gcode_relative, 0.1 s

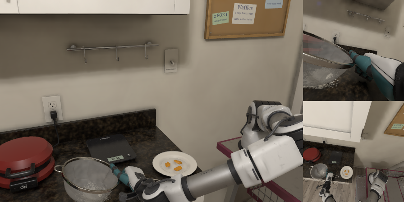R 876 -119 -1, 33 -54 -78, -29 -84 46, 0, tips 65 96 78, 22 46 65, 5 47 64, -12 45 60. Camera 1055 557 562, -37 -86 -34, -92 40 1

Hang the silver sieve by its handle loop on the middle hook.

G91 G1 X0.1 Y-0.1 Z0.6
